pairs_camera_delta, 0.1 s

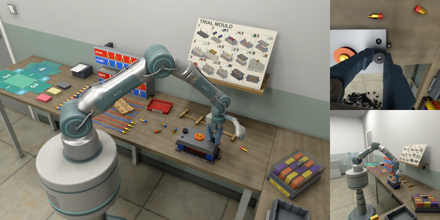R 267 161 1368, 5 84 55, 72 35 -60, 27. Camera 1059, 2 -80 -60

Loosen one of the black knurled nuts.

position x=+3 y=-4 z=+5 rotation rx=+0.6 ry=-23.2 rz=-17.3 grip=-10
